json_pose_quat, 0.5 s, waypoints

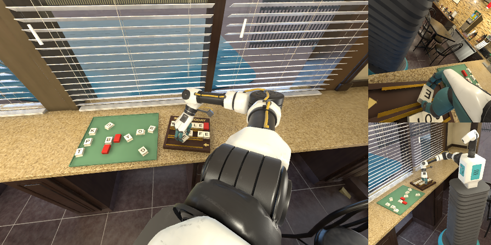R 306 -473 65, 0 0 -100, 16 99 0, 36, tips 15 23 124, 23 74 125, 6 74 125, -10 43 56, -22 42 51. Base. Head -56 46. Camera 36 -74 676, 39 -57 -72, -83 -56 0
{"arm": {"position": [0.306, -0.473, 0.065], "rotation": [0.002, 0.082, 0.997, 0.000], "gripper": 0.036, "thumb": [0.015, 0.023, 0.124], "index": [0.023, 0.074, 0.125], "middle": [0.006, 0.074, 0.125], "ring": [-0.010, 0.043, 0.056], "little": [-0.022, 0.042, 0.051]}, "base": [0.000, 0.000, 0.000], "head": [-0.978, 0.800]}

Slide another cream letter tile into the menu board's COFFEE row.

{"arm": {"position": [0.209, -0.576, 0.061], "rotation": [0.002, -0.175, 0.985, 0.001], "gripper": 0.021, "thumb": [0.016, 0.039, 0.120], "index": [0.023, 0.065, 0.123], "middle": [0.006, 0.065, 0.122]}, "head": [-0.975, 0.800]}
